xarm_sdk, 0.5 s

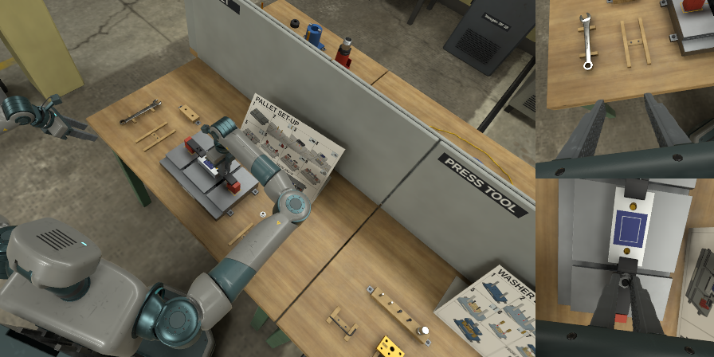R 641 -102 116, 1 0 -100, 91 -42 1, 18. L 554 417 181, 48 -22 -85, -42 -91 0, 60. Base. Camera 25 -387 1239, 50 9 -86, 34 -93 10
right.set_servo_cartesian([640.6, -102.4, 116.3, 179.6, -0.4, 65.2])
right.set_gripper_position(118)
left.set_servo_cartesian([553.7, 416.6, 180.6, 179.8, -32.1, -24.7])
left.set_gripper_position(397)
base.move(0.0, 0.0, 0.0)

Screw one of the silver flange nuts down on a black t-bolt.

right.set_servo_cartesian([641.5, -102.4, 116.7, 179.8, 0.0, 65.7])
right.set_gripper_position(174)
left.set_servo_cartesian([553.4, 416.4, 180.9, 179.9, -32.1, -24.7])
base.move(-0.1, 0.0, 0.0)
